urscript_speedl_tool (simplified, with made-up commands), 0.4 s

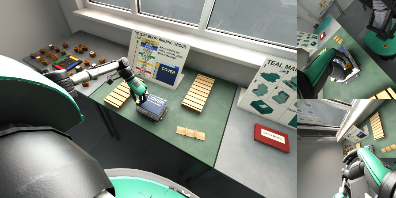R 325 105 212, -93 -26 25, 5 60 80, 19, tips 15 30 124, 24 64 125, 6 64 125, -10 40 66, -22 39 59. L -63 604 477, -1 100 1, -80 -1 59, 14, tips 21 -33 124, 24 -64 125, 5 -60 124, -10 -43 56, -22 -42 51. Base. Head 32 50. Camera 1442, -1 78 63, 100 1 0

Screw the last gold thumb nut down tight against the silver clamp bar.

right: speedl(in_tool([0.000, 0.000, 0.000, 0.00, 0.00, 0.00]), a=5)
right: rq_move(205)
right: set_thumb([0.000, 0.000, 0.000])
right: set_index([0.000, 0.000, 0.000])
right: set_middle([0.000, 0.000, 0.000])
right: set_ring([0.000, 0.000, 0.000])
right: set_little([0.000, 0.000, 0.000])
left: speedl(in_tool([-0.001, 0.000, -0.001, -0.01, 0.01, 0.34]), a=5)
left: rq_move(255)
left: set_thumb([-0.009, 0.005, 0.005])
left: set_index([0.001, -0.004, 0.001])
left: set_middle([0.002, -0.003, 0.004])
left: set_ring([0.000, 0.000, 0.000])
left: set_little([0.000, 0.000, 0.000])
set_base([0.000, 0.000, 0.000])
set_head([0.00, 0.00])
